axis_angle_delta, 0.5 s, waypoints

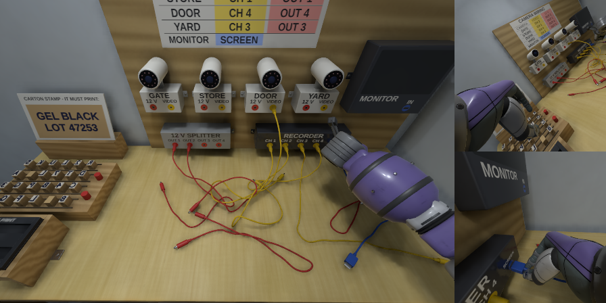R 648 -380 70, 64 -1 -77, -1 -100 0, 0, tips 15 37 124, 18 53 126, 6 43 64, -10 42 57. L 381 460 222, 35 -14 -93, -86 35 -38, 17, tips 15 -24 124, 16 -69 125, 6 -43 74, -10 -40 66. Base. Head 0 43. Camera 177 0 514, 74 0 -68, 0 -100 0

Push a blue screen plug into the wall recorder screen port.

right position: 0.5 0.1 0.4; rotation: 0.09 -0.81 0.58 0.3; thumb: 0.2 2.0 -0.7; index: 0.3 -2.2 -1.0; middle: 0.0 0.1 -0.1; ring: 0.0 0.0 -0.1
left position: 0.0 0.0 0.0; gripper: 1.7; thumb: 0.0 0.0 0.0; index: 0.0 0.0 0.0; middle: -0.1 0.0 0.0; ring: 0.0 0.0 0.0
base: 0.0 0.0 0.0
